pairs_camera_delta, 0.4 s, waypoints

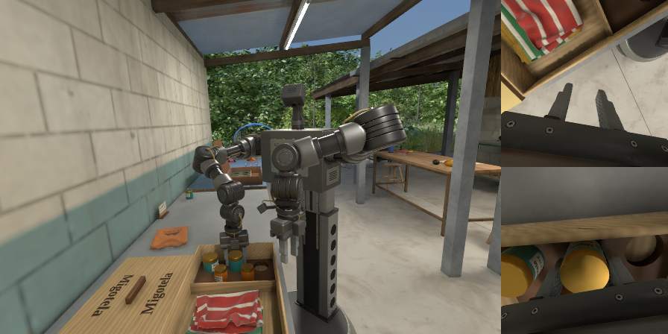R -59 378 950, 5 98 20, 99 -8 12, 59. L 114 257 691, 5 98 19, 71 -17 69, 38. Base. Camera 602, -5 -98 -19

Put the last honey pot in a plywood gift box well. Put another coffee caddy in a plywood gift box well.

R: position x=+0 y=+6 z=+1 rotation rx=-0.1 ry=+0.0 rz=+0.0 grip=-10 | L: position x=+0 y=+0 z=+0 | base forward=+0 left=+0 turn_left=+0.0
